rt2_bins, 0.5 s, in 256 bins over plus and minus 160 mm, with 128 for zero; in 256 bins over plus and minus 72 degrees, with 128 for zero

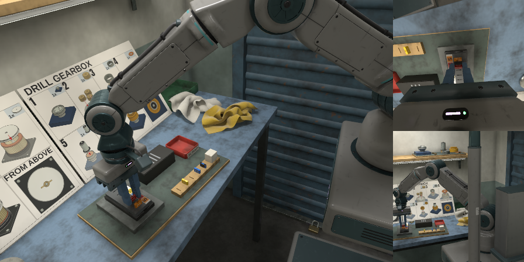R 574 342 70, -1 0 -100, 19 98 -1, 18. Base. Camera 196 680 557, 41 -72 -56, -89 -45 -7

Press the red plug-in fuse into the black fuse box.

0 127 128 115 128 128 128 233 128 128 128
